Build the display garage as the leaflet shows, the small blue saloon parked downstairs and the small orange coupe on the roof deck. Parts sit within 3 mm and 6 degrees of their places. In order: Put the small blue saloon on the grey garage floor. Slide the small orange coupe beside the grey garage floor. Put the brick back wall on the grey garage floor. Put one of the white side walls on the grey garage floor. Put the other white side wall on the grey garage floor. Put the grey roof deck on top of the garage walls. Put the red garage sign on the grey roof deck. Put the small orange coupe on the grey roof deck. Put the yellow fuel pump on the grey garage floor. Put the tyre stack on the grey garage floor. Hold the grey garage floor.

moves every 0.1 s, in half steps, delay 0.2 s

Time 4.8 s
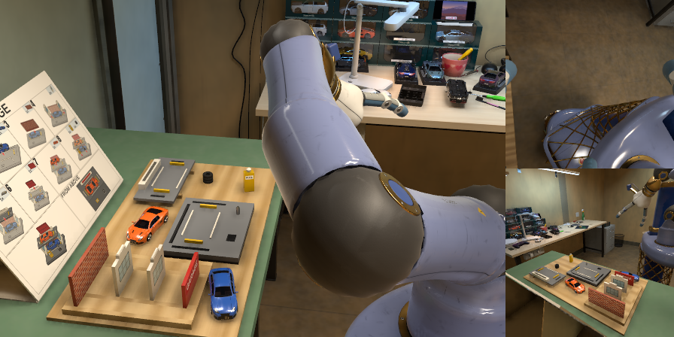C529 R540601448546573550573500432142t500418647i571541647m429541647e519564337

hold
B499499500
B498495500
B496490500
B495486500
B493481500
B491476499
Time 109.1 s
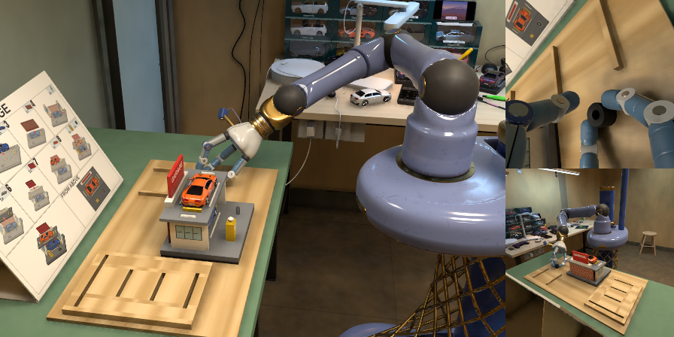C529 R474664535424558470554581522026t500480647i519511647m481510647e589609596

hold
Rt500502499i490497496
hold
hold
hold
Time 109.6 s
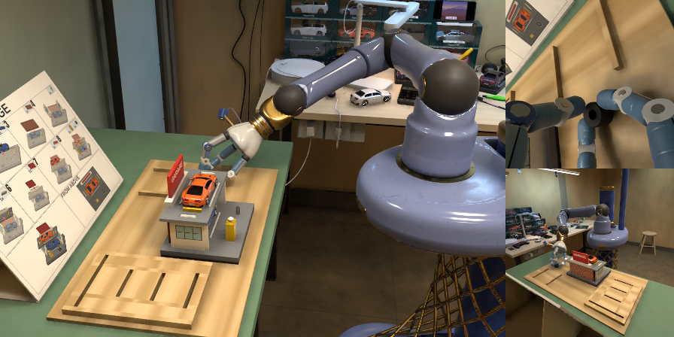C529 R474664535424558470554581522018t500487643i518506645m483506645e589609596

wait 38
R510480503
R519456505
R532432503500498500500
R538418493500494500500e536414497
R540416474502490499500
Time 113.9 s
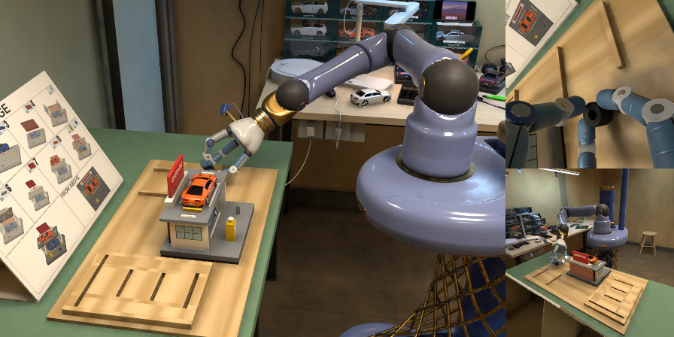C529 R476660536424558470554581522017t500487643i518506645m483506645e591605597

R539420452502484499500
R533432431502478499500
R528448415503476498500e478420479
R522462404503474498500e464446483
R519476401503472498500
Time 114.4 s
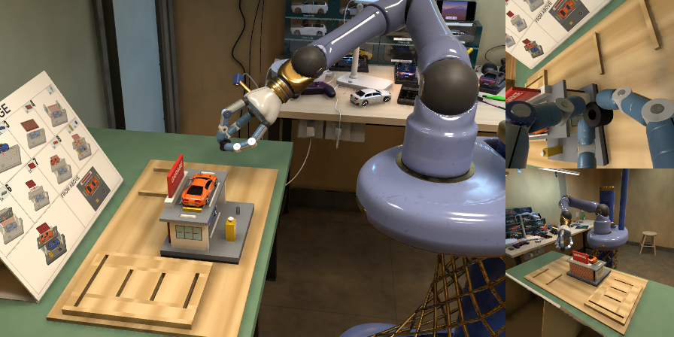C529 R486639527428559463552581529017t500487643i518506645m483506645e596580594

R519500401503474498500
R517526408502476499500
R511558430502480499500e433574515
R507578457502488499500e444596516
R504574479500494500500e470588513
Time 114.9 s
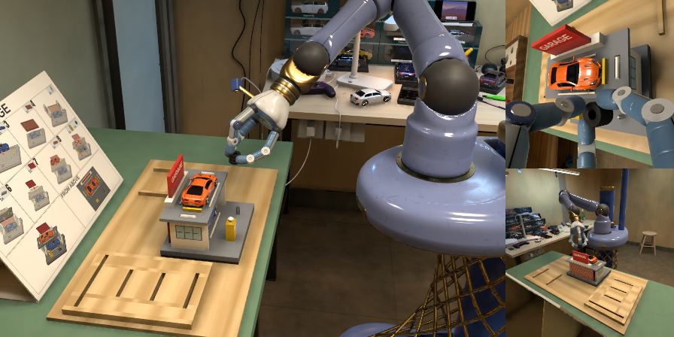C529 R492637502439562451545578542017t500487643i518506645m483506645e583574591

R504556492
R502530499
R500510500
hold
hold
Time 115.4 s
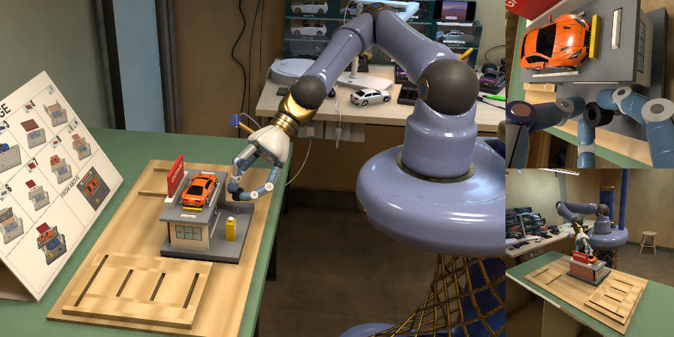C529 R493652496442562447543578545017t500487643i518506645m483506645e575593594

hold
hold
hold
R500498503
hold
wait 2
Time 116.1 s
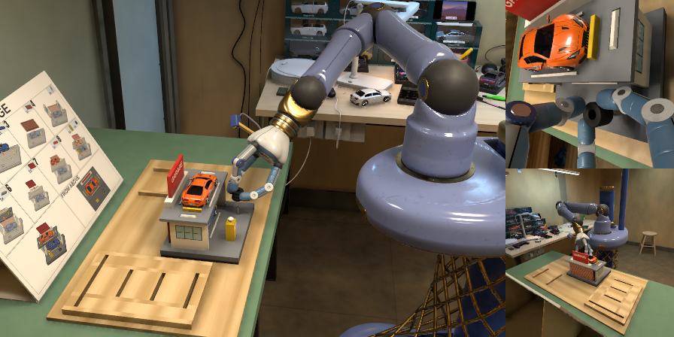C529 R493652496442562447543578545017t500487643i518506645m483506645e575593594

R500510497500500497500
R499520496499500493500
R499524496499500493500
R500524497501500494500
R500522500
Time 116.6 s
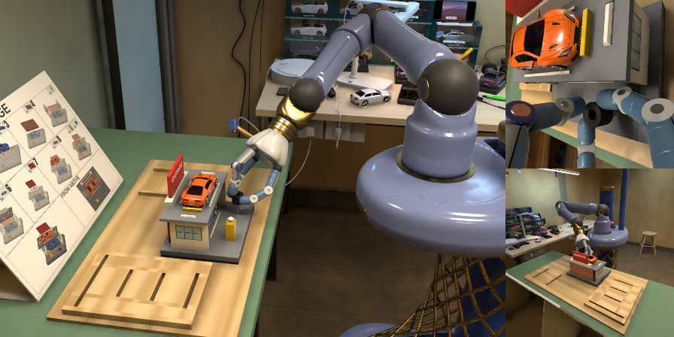C529 R493655496444564447545577545017t500487643i518506645m483506645e574593593

R500520500
R500518500
R500516500
R500510500
hold
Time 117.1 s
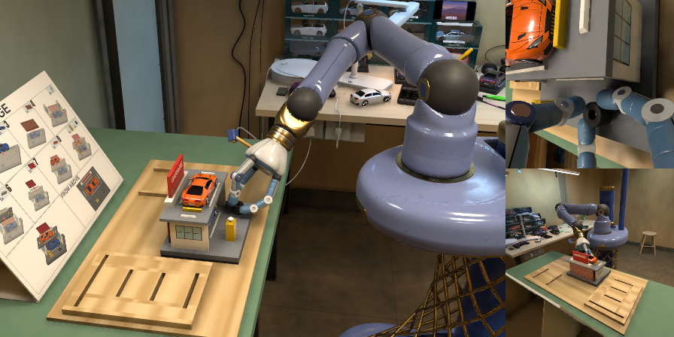C529 R493661496445565447547576545017t500487643i518506645m483506645e572597593

hold
R500500500i491499497m509499497
Rt500497501i495501498m505501498
Rt500491503i501504501m499504501
Rt500487504i506507502m494507502
Ri506508502m494508502
Rt500494501i505507501m494507501
Ri502503500m497503500
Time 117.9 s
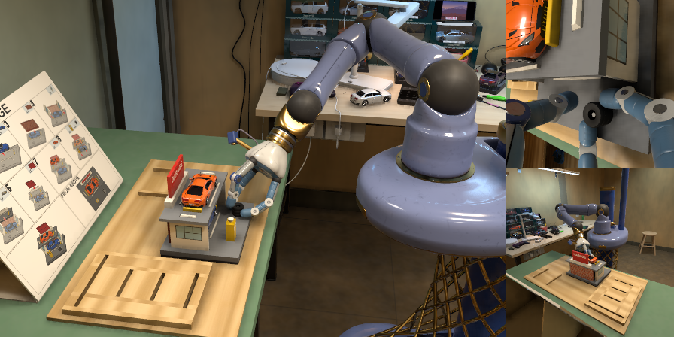C529 R493661496445565447547576545030t500477646i521510646m480510646e572598593

hold
Ri501502500m499502501
hold
Ri501503501
Rm498503501
hold
R501498502t500497500i503505501m496505501
R508482507t500492500i509508501m490508501
R514462517t500492500i511509500m488509501e527454502
R519440534t500494500i507504500m493504500
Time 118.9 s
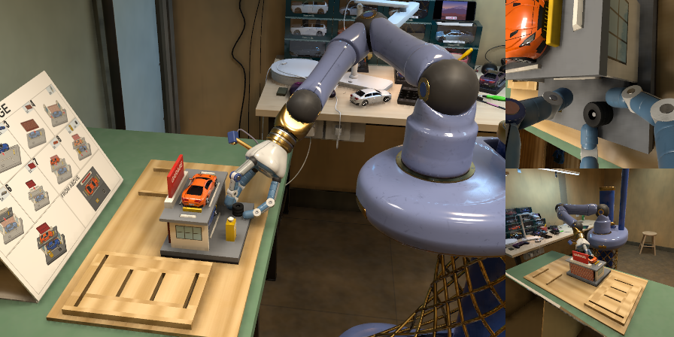C529 R493661496445565447547576545038t500473647i523513646m476513646e572598593

R519430546i502500500m499500500
R512450539i499498500m502498499
R504476525i499498500
R499490518
R500490516m500499500e510468487
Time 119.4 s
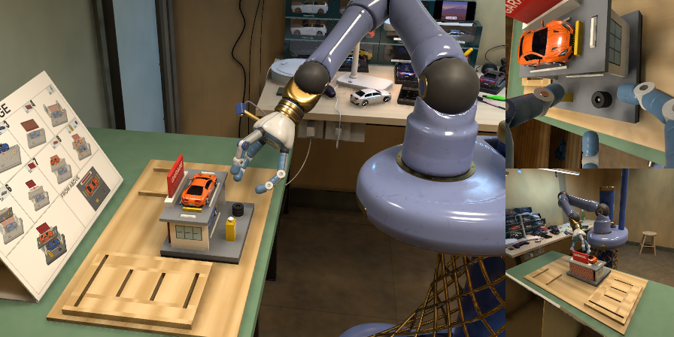C529 R497648504445565448547576546058t500464647i532519647m468520647e583574591

R500490516e510472487
R498492517e513486495
R496492518501502502500e520520510
R500492516e528546523
R495502514500502500500e498480491
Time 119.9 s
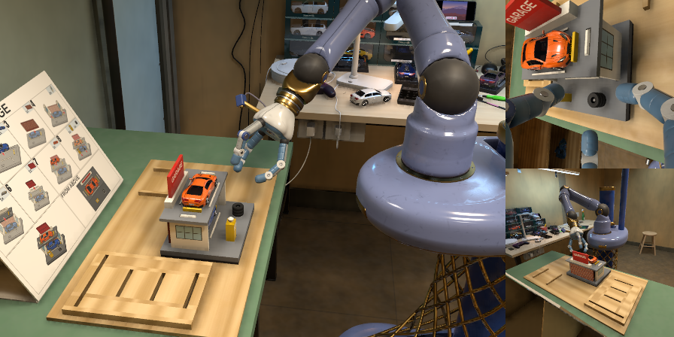C529 R497646508445565447547576545057t500464647i532518647m468518647e586566588

R494506512e456368420
R500490516500498500500
R502474529
R504476538
R499488531
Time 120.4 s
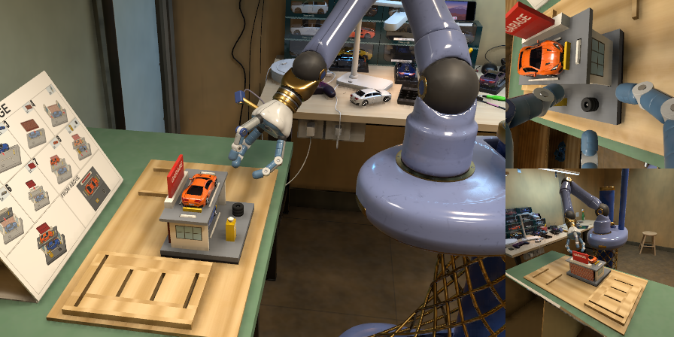C529 R496645513444565448547576545057t500464647i532518647m468518647e581547575

R499496511
hold
hold
hold
hold
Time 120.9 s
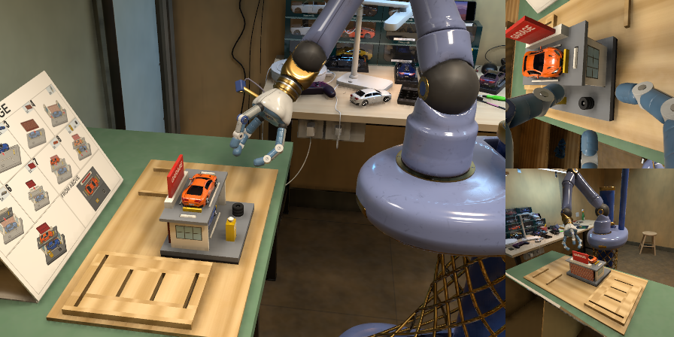C529 R496641518445565448547576545057t500464647i532518647m468518647e580537564

hold
hold
hold
hold
hold
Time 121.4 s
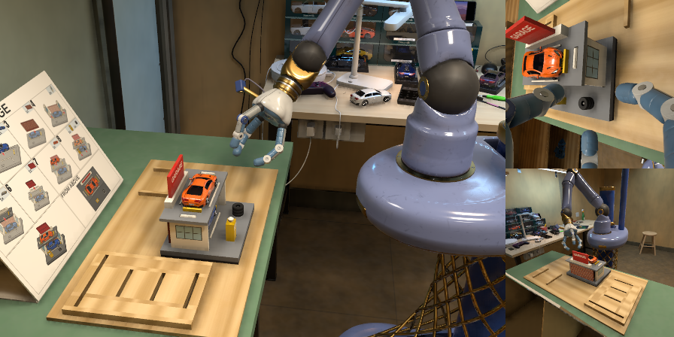C529 R496641518445565448547576545057t500464647i532518647m468518647e580537564

hold
hold
hold
hold
hold
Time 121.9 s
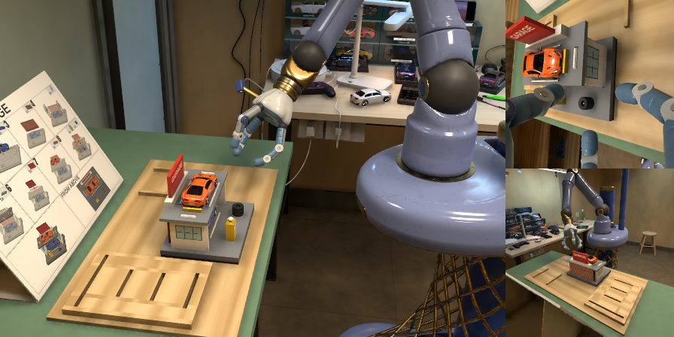C529 R496641518445565448547576545057t500464647i532518647m468518647e580537564

done
